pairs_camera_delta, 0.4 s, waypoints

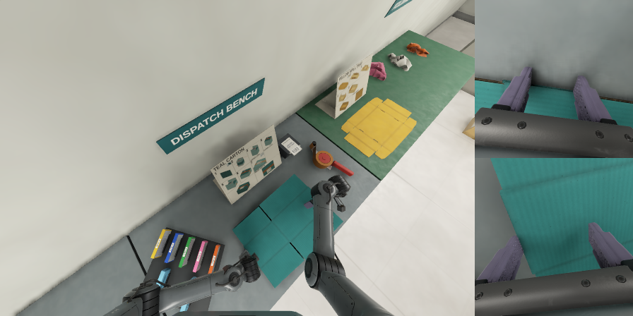R 400 222 849, -11 52 85, -77 50 -41, 94. L 60 514 813, 5 39 92, -63 -70 34, 61. Base. Head 0 64. Camera 969, 0 -44 -90

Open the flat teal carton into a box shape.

R: position x=-52 y=+7 z=-85 rotation rx=-0.9 ry=-1.0 rz=+0.4 | L: position x=+3 y=-3 z=-2 rotation rx=+0.7 ry=+1.0 rz=-0.5 | base forward=+0 left=+0 turn_left=+0.0
